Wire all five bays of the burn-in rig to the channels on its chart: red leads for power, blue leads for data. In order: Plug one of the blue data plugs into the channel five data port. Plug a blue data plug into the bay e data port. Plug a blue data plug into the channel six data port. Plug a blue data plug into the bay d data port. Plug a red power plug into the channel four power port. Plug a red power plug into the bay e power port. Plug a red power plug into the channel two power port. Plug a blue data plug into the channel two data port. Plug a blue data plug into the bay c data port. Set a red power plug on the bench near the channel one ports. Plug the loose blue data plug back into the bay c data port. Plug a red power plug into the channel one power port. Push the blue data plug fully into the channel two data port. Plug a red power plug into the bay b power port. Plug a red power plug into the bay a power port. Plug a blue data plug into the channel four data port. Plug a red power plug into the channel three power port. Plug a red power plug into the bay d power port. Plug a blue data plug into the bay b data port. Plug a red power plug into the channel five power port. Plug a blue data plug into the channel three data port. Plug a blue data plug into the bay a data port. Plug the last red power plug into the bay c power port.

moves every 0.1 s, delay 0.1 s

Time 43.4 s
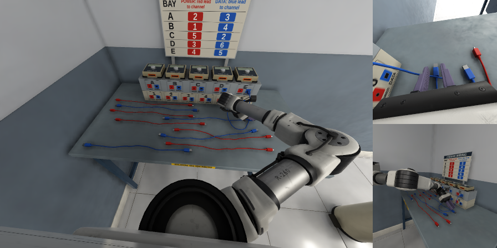C550 R597626373580559509513499401028e586566289 E505550

hold
hold
R500500500500505500500
R501500500501509500500e493495513
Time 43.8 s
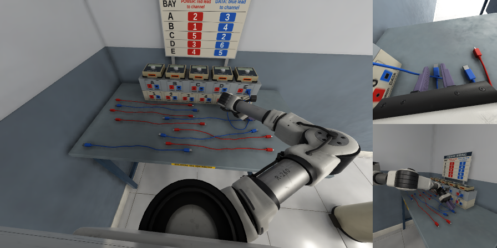C550 R597626373580559510513499401028e586566289 E505550

R501503500501507500500e493492512
R501506500
R500510499e498500504
R501511499
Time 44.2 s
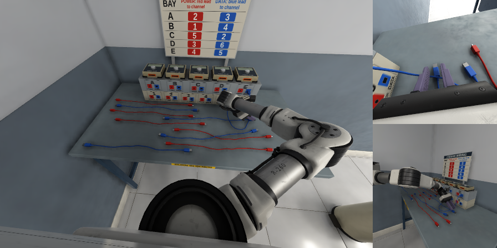C550 R598628373581559503504500400028e584564293 E505550

R501508500
R500506500
hold
hold
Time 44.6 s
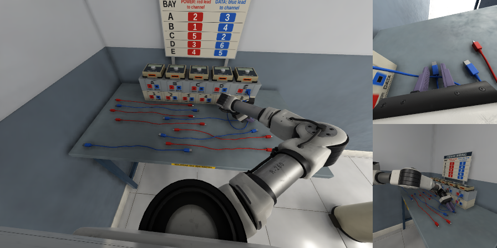C550 R598631373581559503504500400028e584565294 E505550

R500501500499500500472
hold
hold
hold
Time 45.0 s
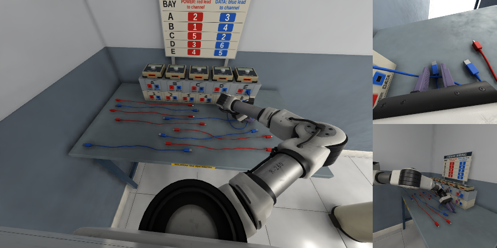C550 R598631373581559503504499400028e584566294 E505550

hold
hold
hold
hold
R500490500500499500500
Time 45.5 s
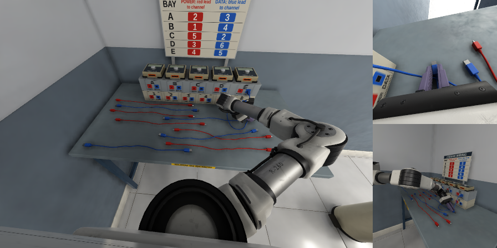C550 R598631373581559503504499400014e584566294 E505550

R499479500500496500500
R497469501500491500500
R495466502500486500500
R494468504500483500500
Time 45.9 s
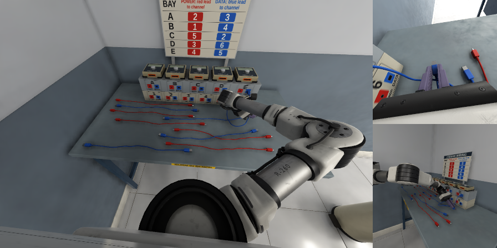C550 R597622373580559510513499401014e585561291 E505550

R493473504500482501500
R493477504500481501500
R493479504500481500500
R493480504500481500500
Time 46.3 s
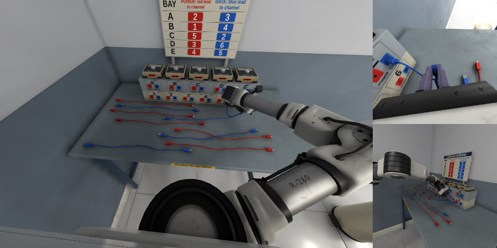C550 R594611375574560531539499408014e587552280 E505550

R493481504500480501500
R493481504500480501500
R493482504500481500500e506499470
R493483504500481500500e507509472
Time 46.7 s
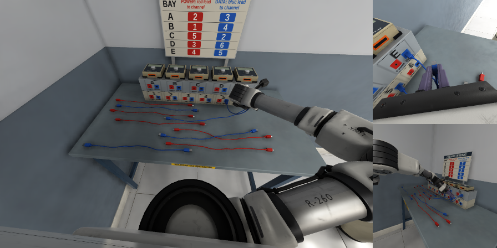C550 R591603377562560550563500422014e589546269 E505550

R493485504500480501500e506508472
R493485504500480501500
R493486504500481500500
R493489504500481500500
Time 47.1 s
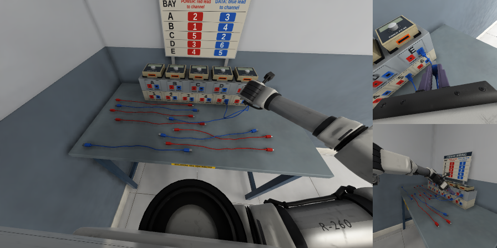C550 R588596378546561565582500443014e591548257 E505550

R493495505500481500500
R495511506499482501500
R496528509499484501500
R498542512500487500500
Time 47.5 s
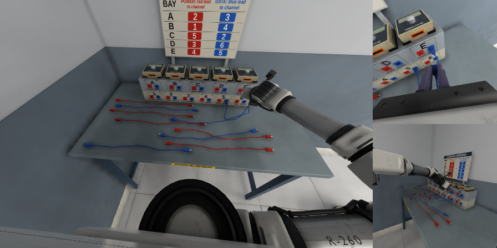C550 R585597381527561574594500466014e591549251 E505550

R500549514500490500500e507532509
R503550519500491500500e505529516
R506546523500490500500e502521522
R512533523500491500500
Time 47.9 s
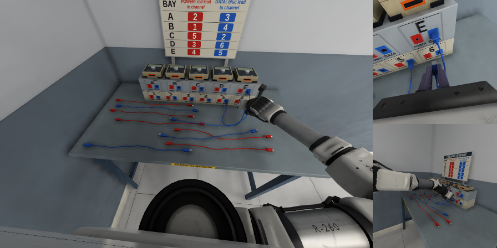C550 R586617388515561578598500481014e594561255 E505550

R519518519500492500500
R518506512500495500500
R513501505
R506500501500499500500
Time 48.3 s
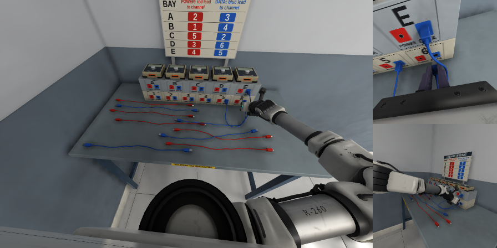C550 R592624395507561579600500491014e593562262 E505550

R504500500
hold
hold
hold
R501500506
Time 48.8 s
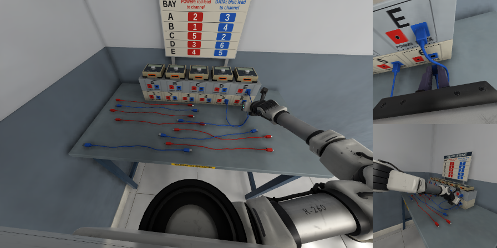C550 R593624395507561579600500492014e593561263 E505550

R501500511
R501500512
R501500511
R502500510
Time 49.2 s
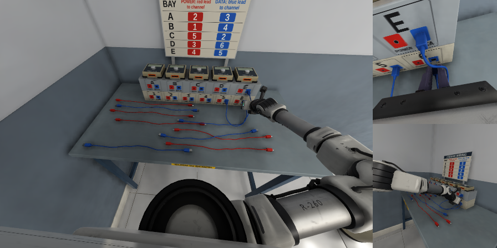C550 R594625398506561579600500492014e593561266 E505550

R501500510
R501501511
R501501511
R501501509
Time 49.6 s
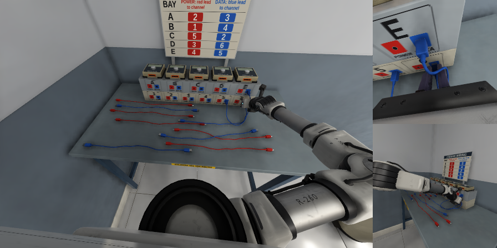C550 R594624402506562578600500492014e592562270 E505550

hold
hold
R501501502
R500501499
R500501499500500500500
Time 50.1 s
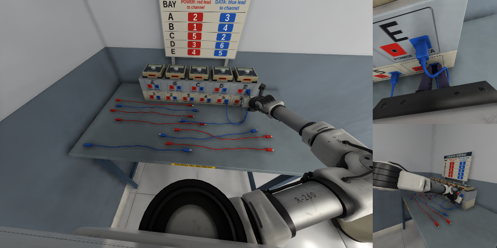C550 R594624402506562578600500491014e592562270 E505550

hold
hold
R500501499500500500515
R500501499500500500514
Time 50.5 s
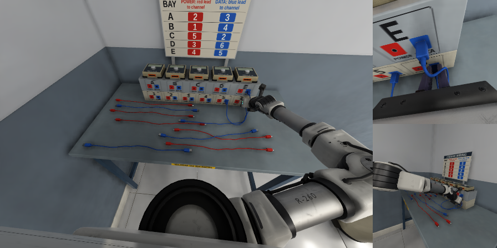C550 R594624402507562578600500491014e592562270 E505550

hold
hold
hold
hold
